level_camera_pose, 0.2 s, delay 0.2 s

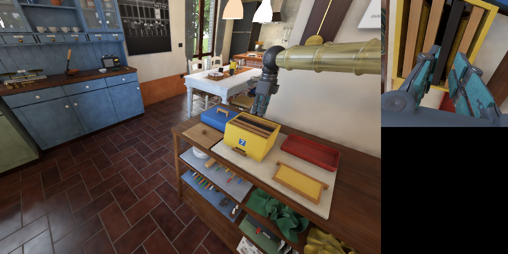R 334 320 632, 0 100 0, 70 0 71, 25. Base. Camera 541, 0 55 83, 100 0 0
R583580408500600500570500571025 B500500500

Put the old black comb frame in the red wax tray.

R583594408500600500570501571025
